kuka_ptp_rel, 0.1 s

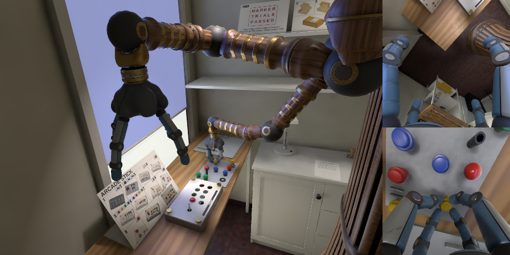R joints -14 28 42 66 -18 -87 3, 701 -364 895, 0 0 -100, 89 -45 0, 28, tips 0 -24 179, 23 0 178, 0 23 179, -24 0 179. L joints -27 98 80 118 -102 -95 -2, 526 486 1450, 0 0 -100, 0 -100 0, 195, tips 0 110 179, 110 0 179, 0 -110 179, -110 0 179. Torso joints 643. Base. Camera 173 873 1722, 45 -80 -39, -88 -46 -7

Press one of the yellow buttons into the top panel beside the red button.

R: PTP_REL {A1 0.02, A2 0.03, A3 0.01, A4 -0.06, A5 -0.02, A6 0.02, A7 -0.01}
R: GRIP(21.0)
R: SET_thumb({thumb_x 0.0, thumb_y -1.6, thumb_z 0.1})
R: SET_index({index_x 2.0, index_y 0.0, index_z 0.0})
